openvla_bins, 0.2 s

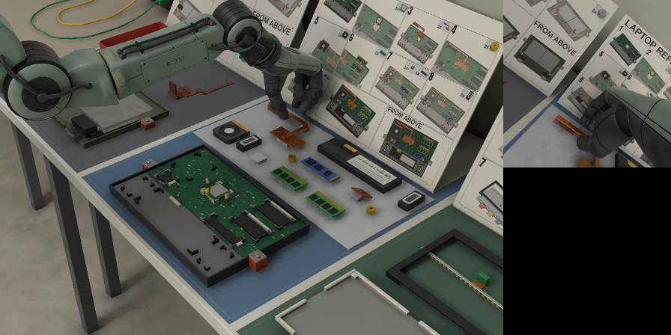R 78 -118 1461, 8 78 62, 79 -43 44, 21, tips 20 36 149, 31 76 150, 8 77 150, -14 48 79. Base. Camera 790, -3 -81 -58

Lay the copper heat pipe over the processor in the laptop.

128 132 131 128 128 127 47 128 128 128 128 128 128 128 128 128 128 128 128 128 128 128
